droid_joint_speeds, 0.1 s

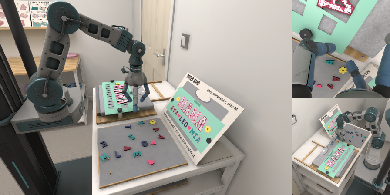R joints 78 -89 18 104 0 58 26, 462 -93 105, 0 0 -100, 96 -26 0, 38, tips 0 -29 158, 124 0 138, 0 28 158, -124 0 138. Torso joints 576. Base. Camera 307 -775 507, 26 83 -49, 96 -28 2

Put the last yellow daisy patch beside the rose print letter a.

[-0.09, 0.64, 0.41, -0.41, 0.05, 0.02, 0.01, 0.77, 0.000, 0.000, 0.000, 0.000, 0.000, 0.000, 0.000, 0.000, 0.000, 0.000, 0.000, 0.000, 0.000, 0.000, 0.000, 0.00]
